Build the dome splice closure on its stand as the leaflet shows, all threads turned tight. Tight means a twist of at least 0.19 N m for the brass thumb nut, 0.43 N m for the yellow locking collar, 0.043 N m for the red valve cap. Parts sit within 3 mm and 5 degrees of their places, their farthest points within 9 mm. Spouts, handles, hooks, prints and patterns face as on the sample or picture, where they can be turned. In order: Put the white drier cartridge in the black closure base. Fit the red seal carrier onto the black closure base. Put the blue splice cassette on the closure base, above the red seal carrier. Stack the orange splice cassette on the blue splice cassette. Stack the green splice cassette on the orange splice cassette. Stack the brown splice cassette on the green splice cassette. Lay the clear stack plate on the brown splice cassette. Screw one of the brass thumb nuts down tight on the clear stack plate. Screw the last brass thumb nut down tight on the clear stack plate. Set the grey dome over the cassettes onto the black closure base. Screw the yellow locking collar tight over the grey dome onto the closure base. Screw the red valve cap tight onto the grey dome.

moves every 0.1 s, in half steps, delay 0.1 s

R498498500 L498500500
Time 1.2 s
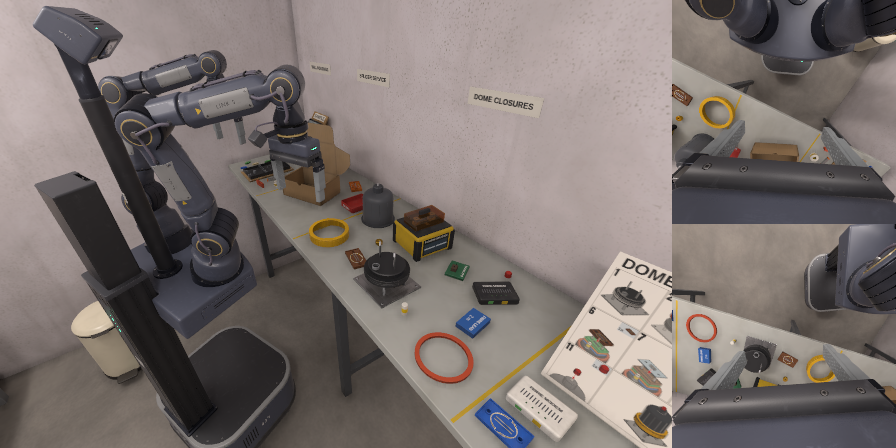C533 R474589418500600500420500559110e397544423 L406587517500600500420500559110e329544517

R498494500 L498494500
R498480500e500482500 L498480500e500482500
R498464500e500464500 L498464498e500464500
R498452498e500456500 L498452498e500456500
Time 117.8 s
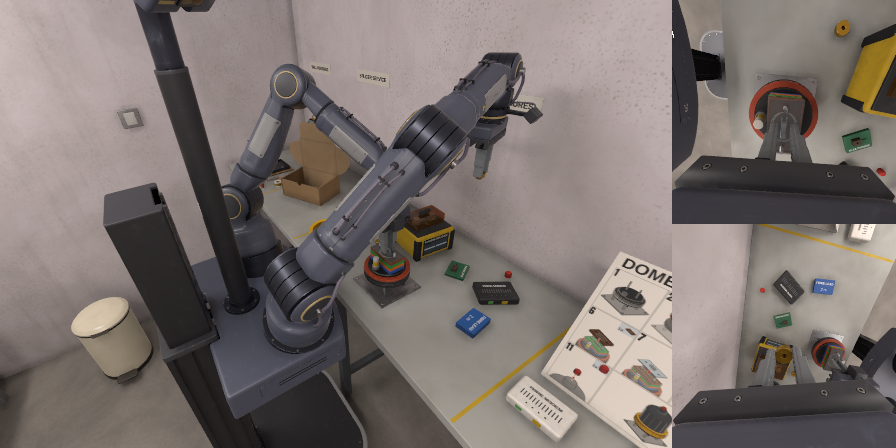C533 R583592437500600500434500425024e534548378 L526643431500600500586500551016e470539462

R494500499500498500500 L496496500
R482506496500494500500 L496486500
R463512492500484500500 L496472504
R436522486500460500500 L499462526
R416532482500438500500 L499462554
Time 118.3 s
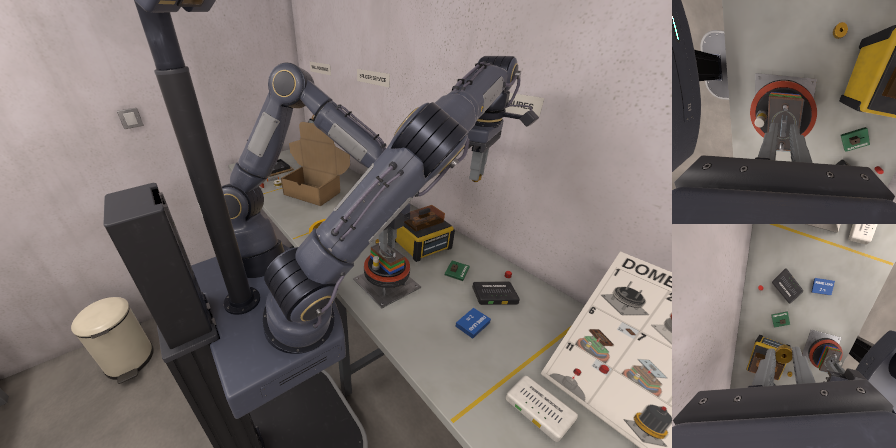C533 R580594436500600500439500421024e532546374 L526640432500600500586500551016e469538462

R403538477500420500500 L501470588
R401538478500408500500 L501480612
R408538479500406500500 L500486623
R408540479498404500500 L500486627
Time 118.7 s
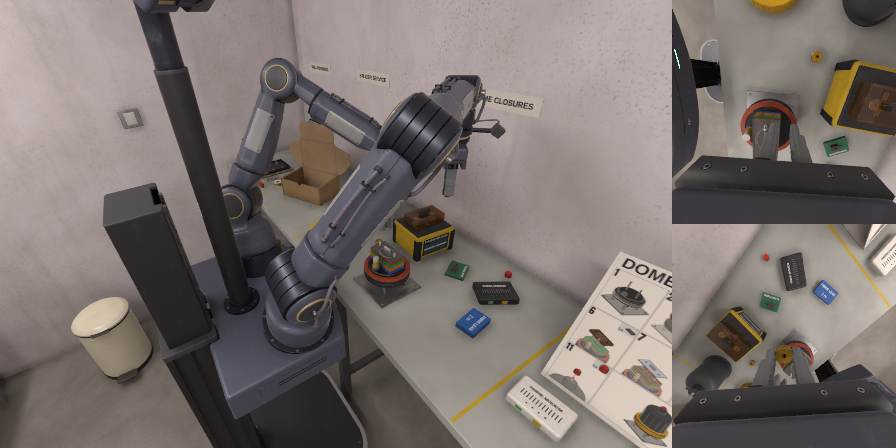C533 R561602432501600500490500400024e525540361 L527634449500600500586500551016e462536471

R407544477498404502500 L500484625
R411550479500406502500 L502486620
R415564478500412502500 L502486622
R428570481500424500500 L502486620
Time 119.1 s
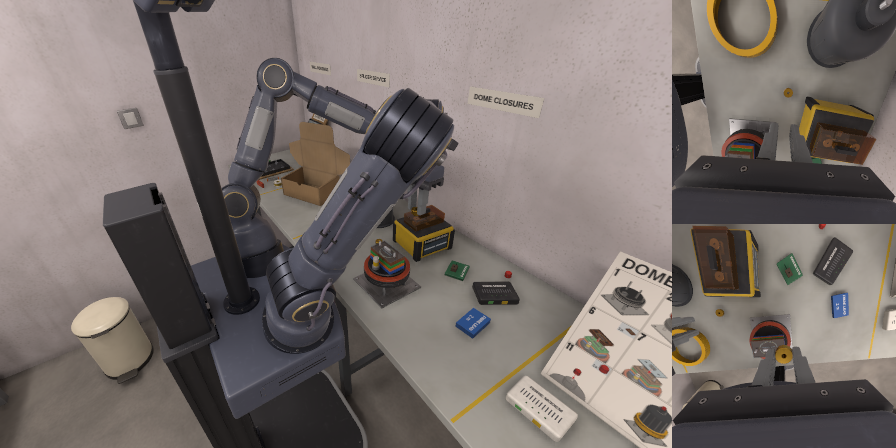C533 R541612427500600500559500419024e520537353 L528631476500600500586500551016e457537481

R450566487500448500500 L502484622
R473554493500474500500 L502484620
R490536497500490502500 L501484616
R496518498 L502486602
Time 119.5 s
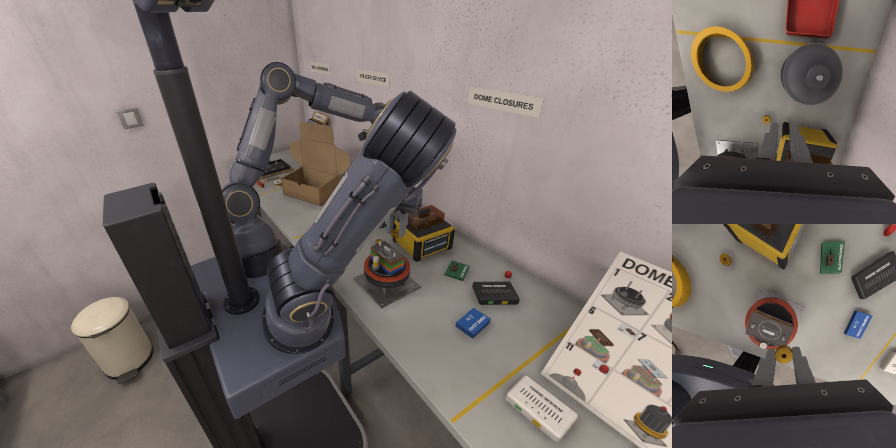C533 R530626424500600500586500449024e521538352 L528628503500600499586501551016e456541489

R498508498500500500500 L499488576
L499490548
L498494522
hold
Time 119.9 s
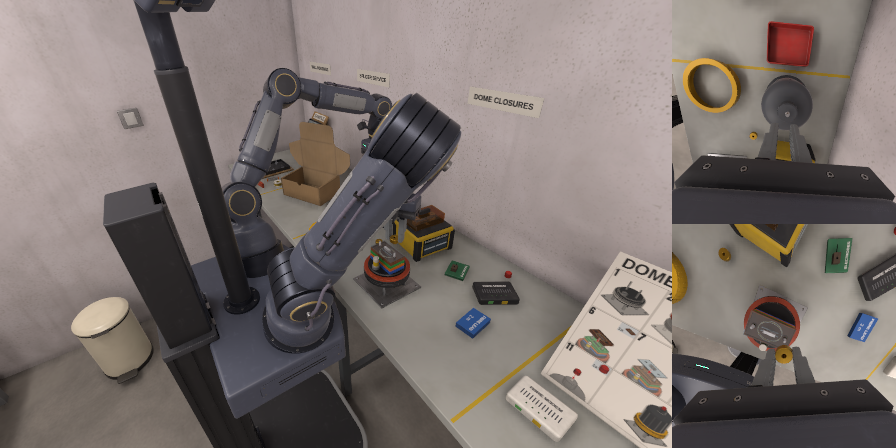C533 R530629424500600500587500450024e522539353 L529625520500600499586501551016e458545495

hold
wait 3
R500498498 L500498496
hold
hold
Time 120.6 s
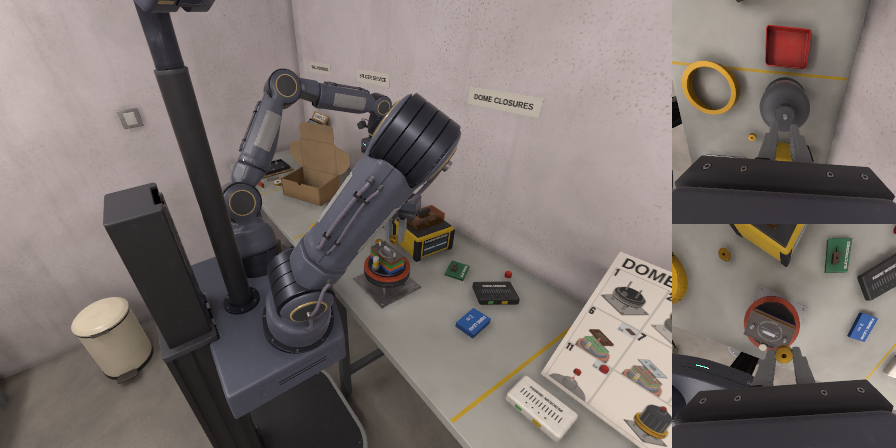C533 R530629424500600500587500450024e522539353 L529625521500600500586500551016e458545495

hold
R500514498
R500528500
R498534500
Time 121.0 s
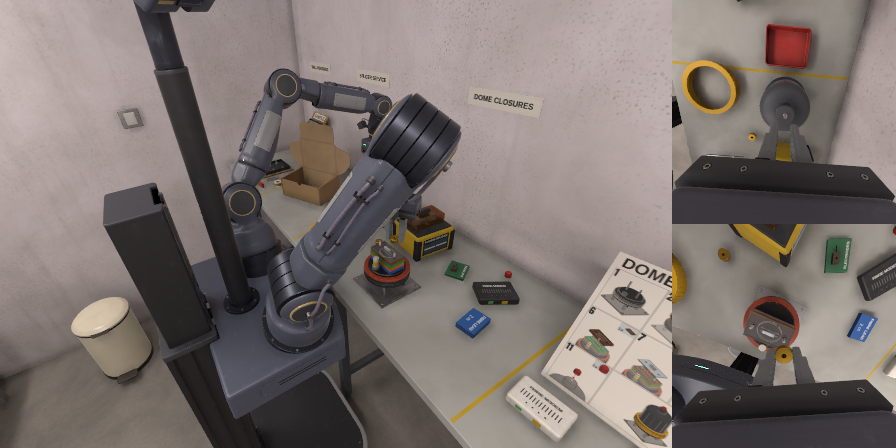C533 R530630424500600500587500450024e523539353 L529625521500600500586500551016e458545495

R498532500
R498524498e519514506
R498516498
R500512498
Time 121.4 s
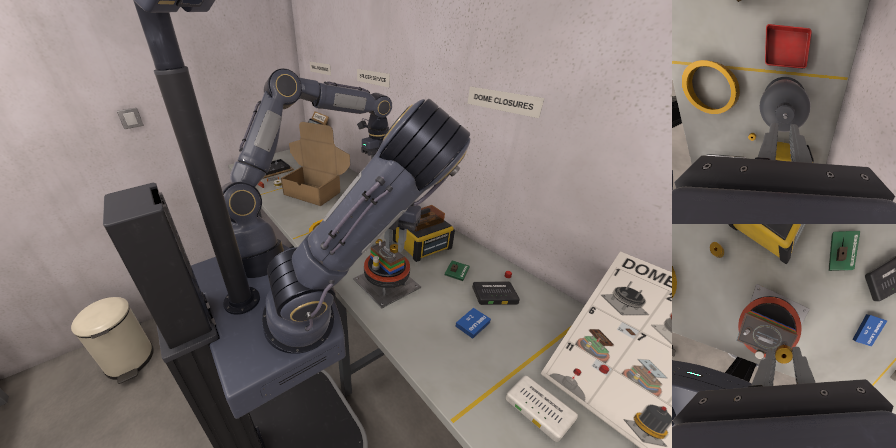C533 R530637424500600500587500450024e527542355 L529625521500600500586500551016e458545495

R500512498
R498510500
R498510498500500498500
R498506498
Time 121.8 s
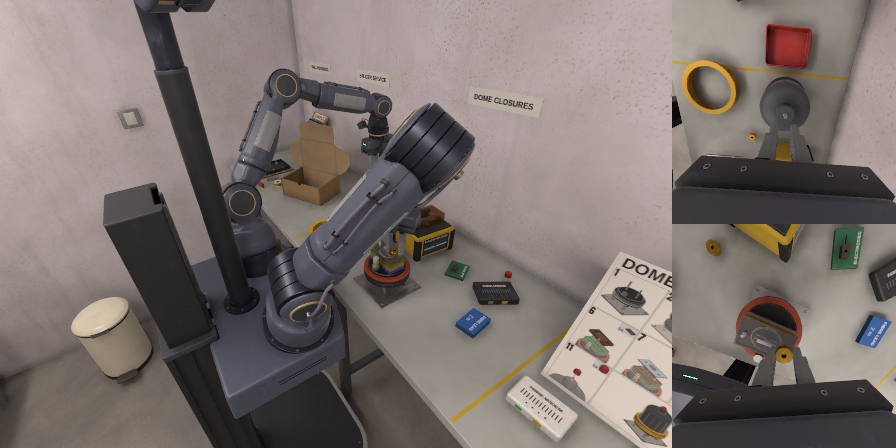C533 R530640424500600500587500450024e528543356 L529625521500600500586500551016e458545495

hold
hold
R498506498500548500500
R498506498500596500500
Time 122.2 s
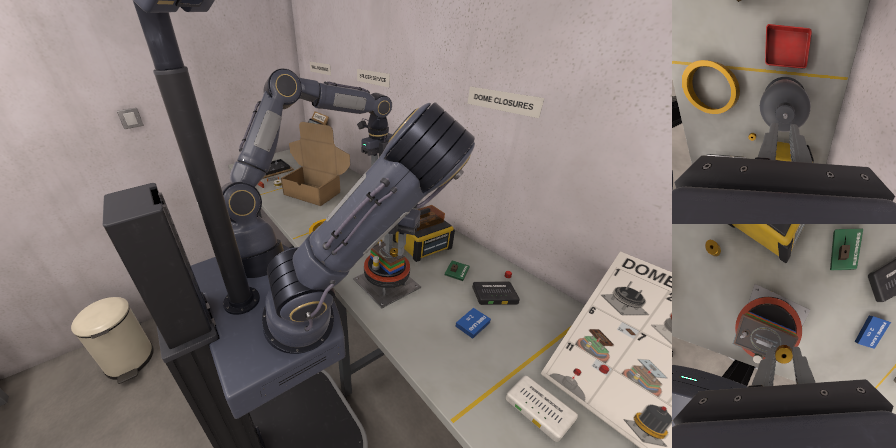C533 R530640424501600500587499450024e528543356 L529625521500600500586500551016e458545495

R498506498500614500500
R498506498500618500500
R498506498500616500500
R498506498500618500500
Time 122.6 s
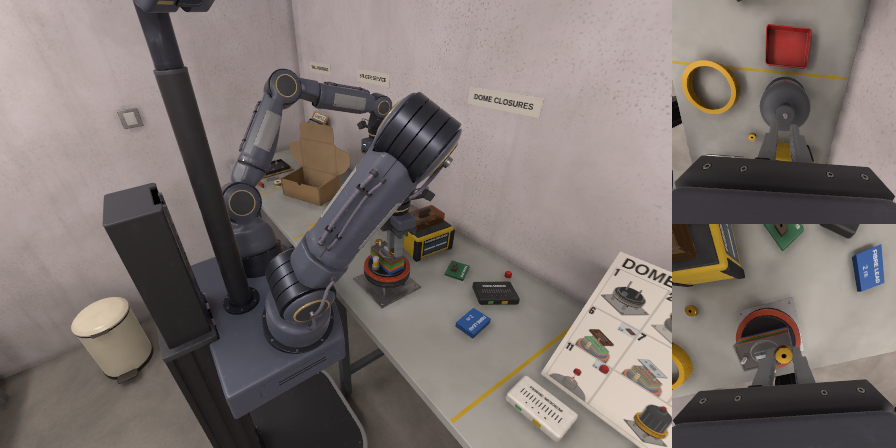C533 R530640424501600499516499401024e523538359 L529625521500600500586500551016e458545495

R498506498500618500500
R498506498500616500500
R498506498500614500500
R498506498500614500500
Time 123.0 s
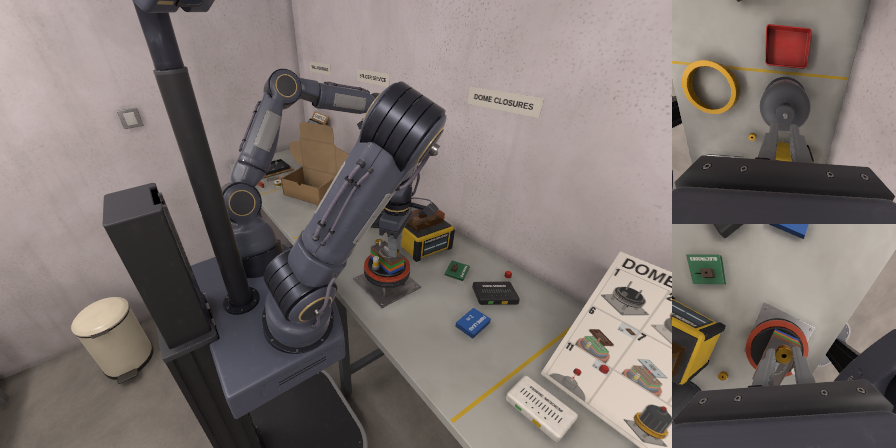C533 R530640424500600499443499418024e520536362 L529625521500600500586500551016e458545495

R498506498502618500500
R498506498500616500500
R498506498500618500500
R498506500500616500500
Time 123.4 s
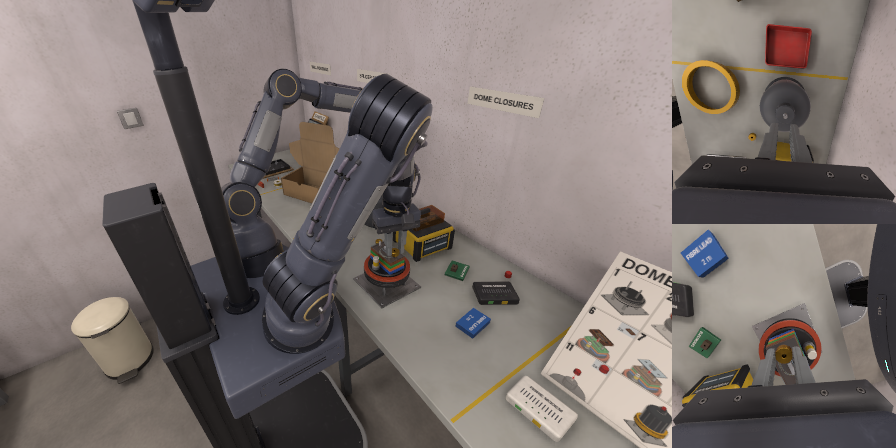C533 R530640424499600499401499489024e516534364 L529625521500600500586500551016e458545495

R498506500500616500500
R498506500500616500500
R498506500500618500500
R498506500500618500500
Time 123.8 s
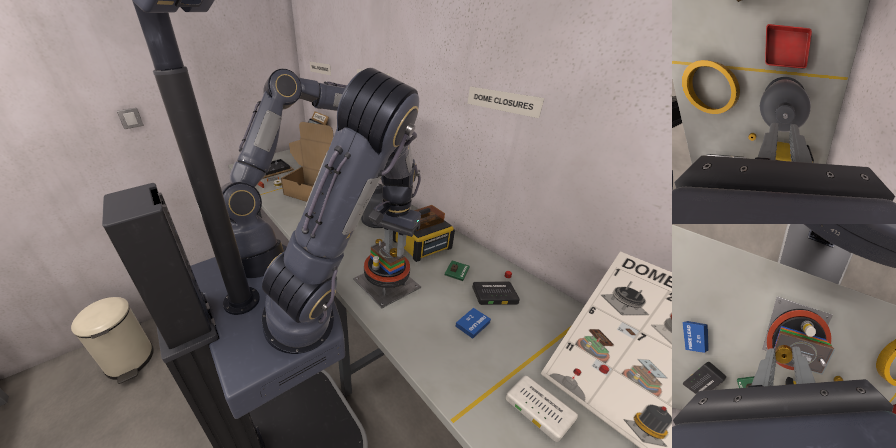C533 R530640424499600500435500576024e511532367 L529625521500600500586500551016e458545495

R498506500500616500500
R498506500500618500500
R500506498500618500500
R500506498500616500500
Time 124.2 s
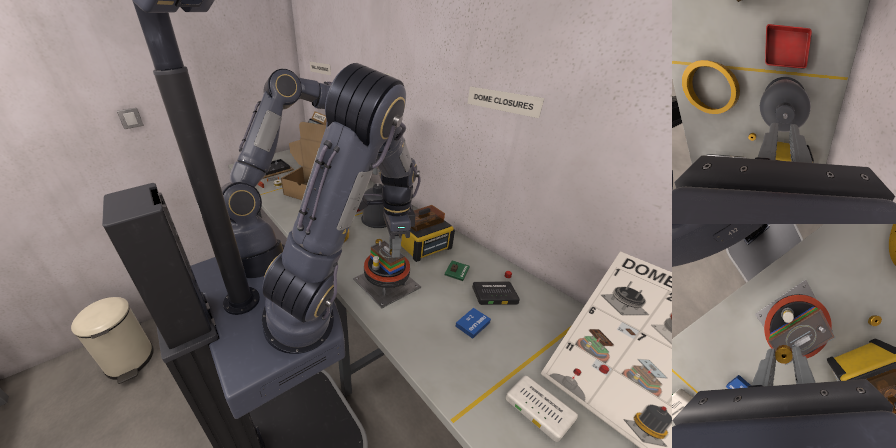C533 R530640424499600500505500600024e508530369 L529625521500600500586500551016e458545495

R500506498500618498500
R500506498500618498500
R500506498500618500500
R500506498500618500500
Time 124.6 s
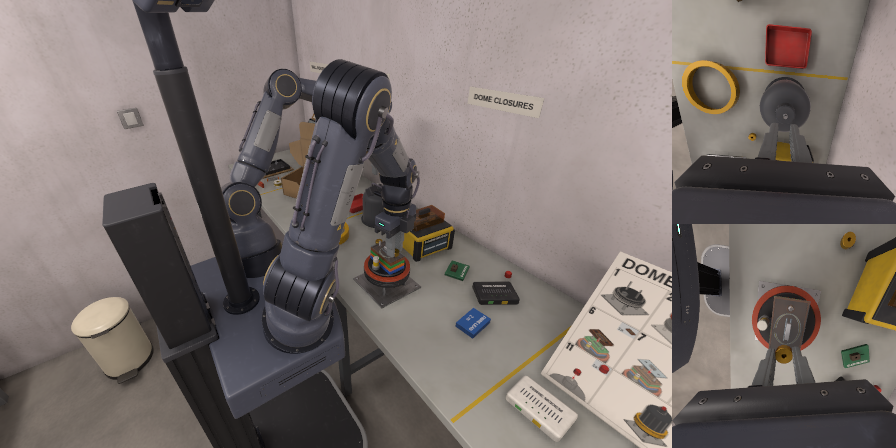C533 R530640424500600500579500561024e503529373 L529625521500600500586500551016e458545495

R498506498500618500500e482498522
R498506498500616500500
R498508498500604500500e458498544
R498508498500588500500e442498560
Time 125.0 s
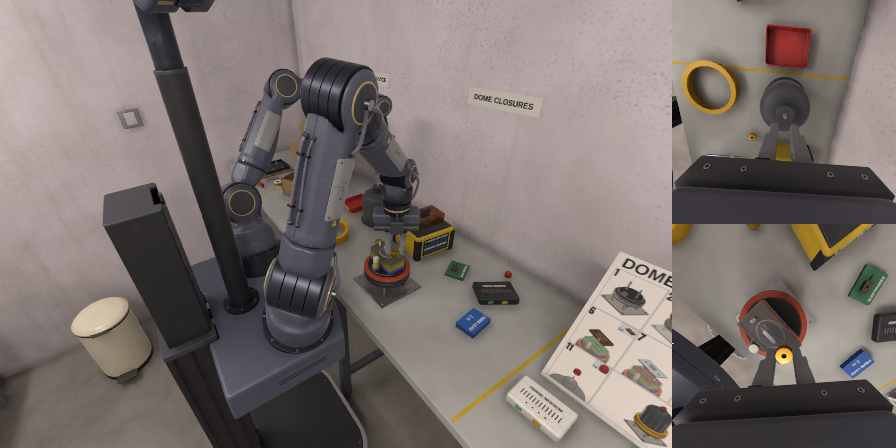C533 R530640424500600500598500479024e499528376 L529625521500600500586500551016e458545495

R498508498498574498510e436504567
R498506498498544498500e459506548
R498506498500516500500
hold
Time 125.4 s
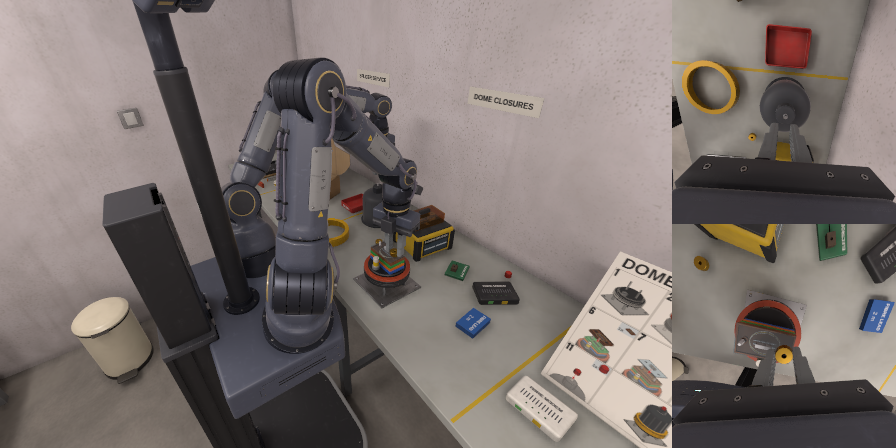C533 R530640424501600499575499434024e487528387 L529625521500600500586500551016e458546495

hold
hold
R498498498500490500500e497500506
R500498498500446500500e491502511
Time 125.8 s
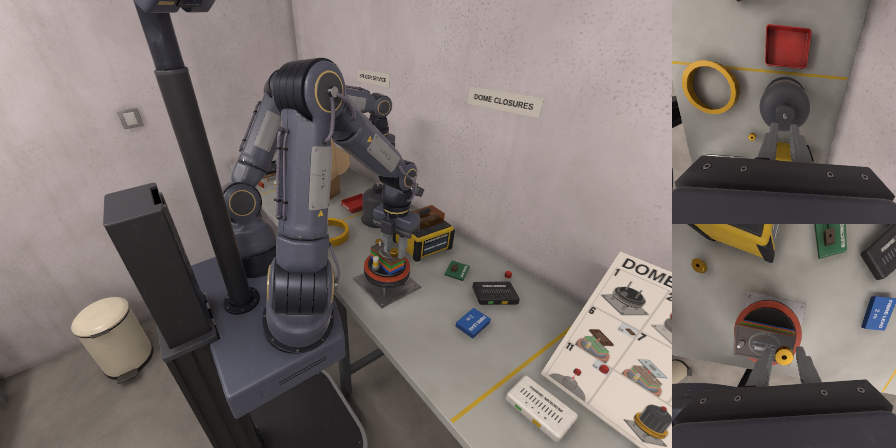C533 R530641424500600500574500433034e487528387 L529625521500600500586500551016e458545495

R500500498500402500500
R498500498500384500500
R500498498502380500500
R498498498502380500500
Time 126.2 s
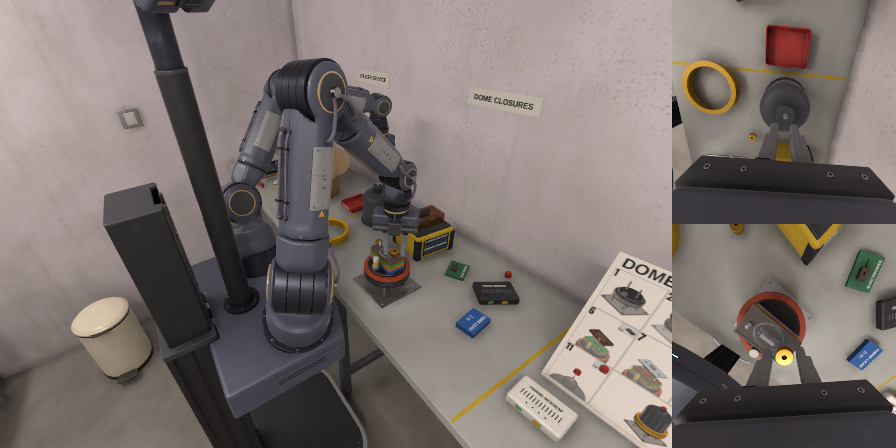C533 R530641424500600500599500487034e489528385 L529625521500600500586500551016e458545495

R498498498500378500500
R498498498500380500500
R500498498500384500500
R498498498500382500500
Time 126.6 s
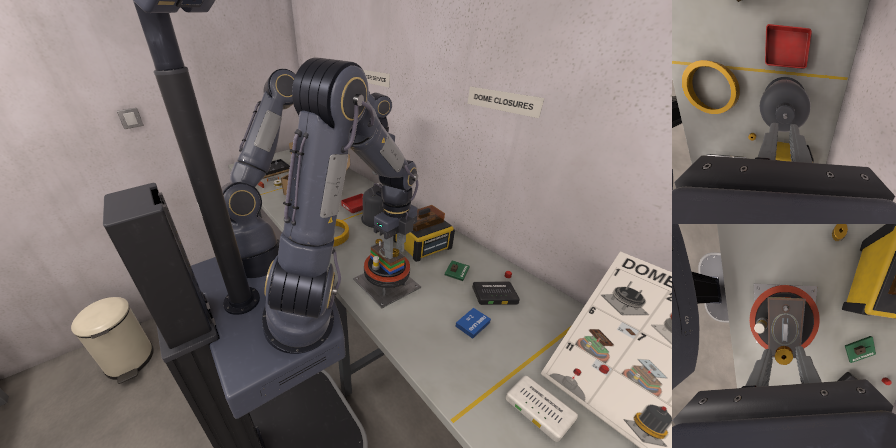C533 R530641424500600500571500570034e497528378 L529625521500600500586500551016e458545495

R498498498500380500500
R498500498500380500500
R500500498500382500500
R500498498500380500500
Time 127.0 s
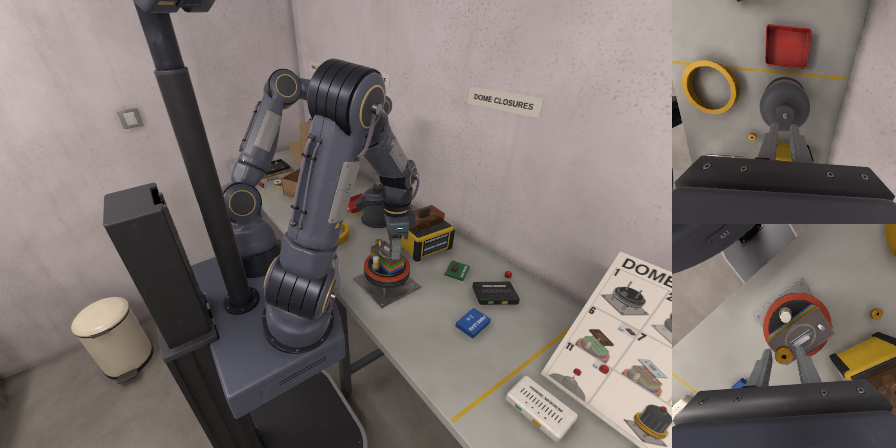C533 R530641424500600500479500598034e504529373 L529625521500600500586500551016e458545495

R498498498500382500500
R498498498500380500500
R498498498500380500500
R500498498500382500500
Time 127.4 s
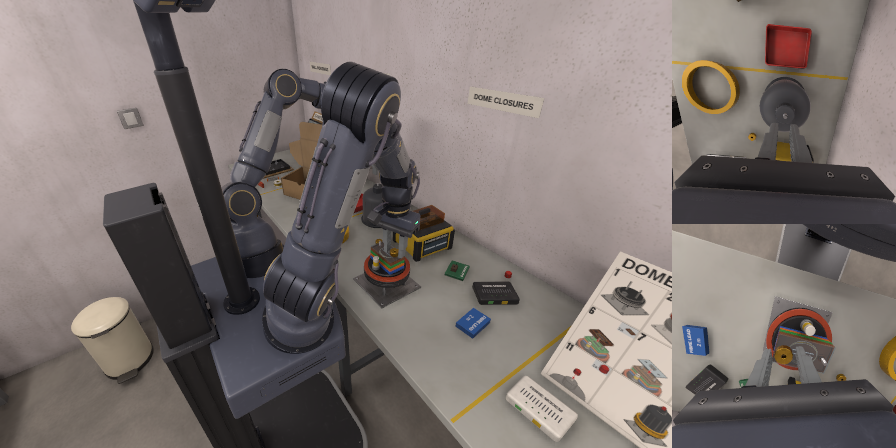C533 R530641424500600500416500554034e507530370 L529625521500600500586500551016e458545495

R500500498500382500500
R498500500500380500500
R498498500500382500500
R498498498500380500500
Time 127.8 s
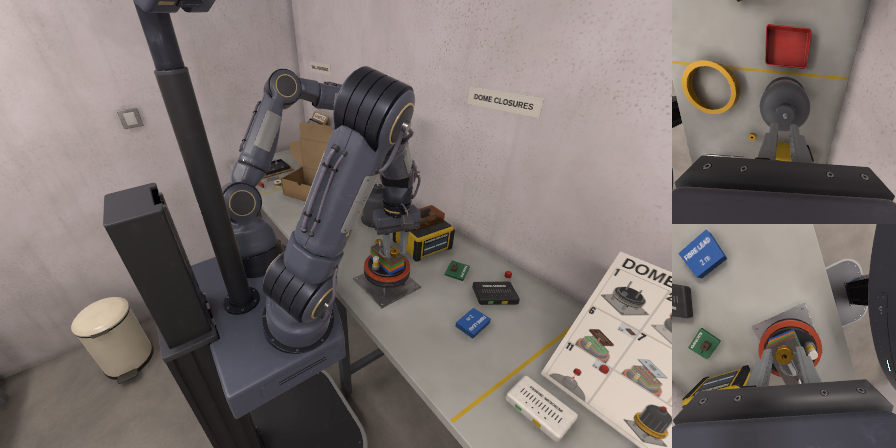C533 R530641424500600500405499469034e511532367 L529625521500600500586500551016e458545495

R500498498500382500500
R500500498500380500500
R498500498502380500500
R498498498502380500500e513506491
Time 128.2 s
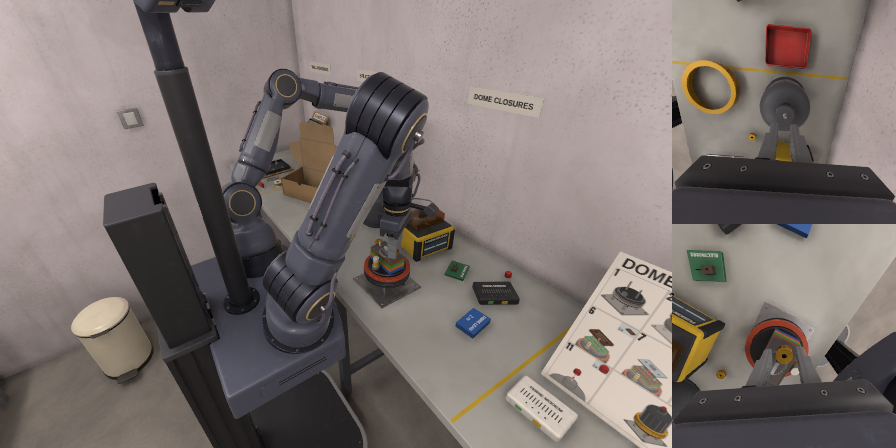C533 R530641424500600499465499406034e515534364 L529625521500600500586500551016e458545495

R498498498500382500500
R498498500500380500500
R500500500500390500500
R498498498500436500500e517512490
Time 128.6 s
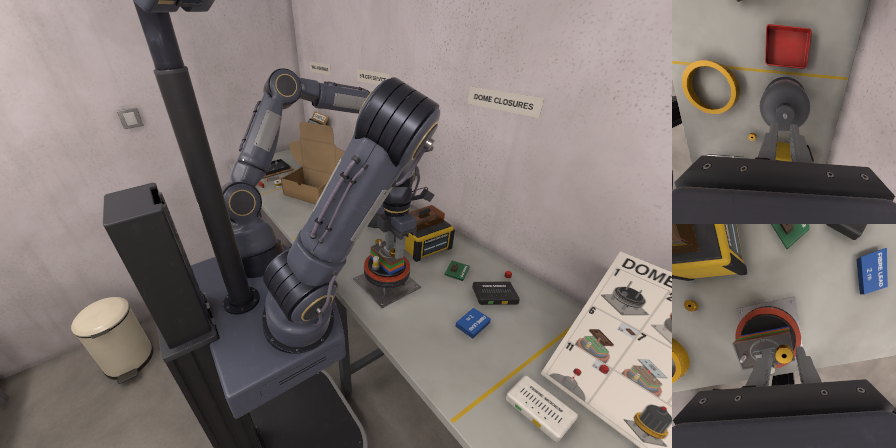C533 R530641424500600500552500415034e519536362 L529625521500600500586500551016e458545495

R498498498500478500500
hold
R498500498500500500500
R498500498500500500466
